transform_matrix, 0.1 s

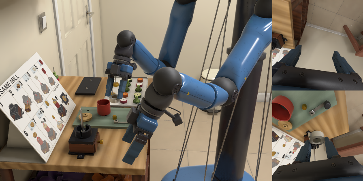R 561 -96 1016, 44 24 -86, -48 88 0, 42. L 739 262 1048, 41 -22 -88, 55 83 5, 94. Base. Camera 1151 876 1592, -52 -73 -44, -81 59 -1
right matrix: -0.760 -0.475 0.444 0.561 -0.412 0.880 0.237 -0.096 -0.503 -0.003 -0.864 1.016; gripper: 0.042
left matrix: -0.727 0.548 0.414 0.739 0.506 0.835 -0.216 0.262 -0.464 0.053 -0.884 1.048; gripper: 0.094
base: 0.000 0.000 0.000

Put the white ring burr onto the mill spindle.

right matrix: -0.786 -0.405 0.467 0.606 -0.348 0.914 0.206 -0.086 -0.510 -0.001 -0.860 1.044; gripper: 0.032
left matrix: -0.727 0.548 0.414 0.739 0.506 0.835 -0.216 0.262 -0.464 0.052 -0.884 1.048
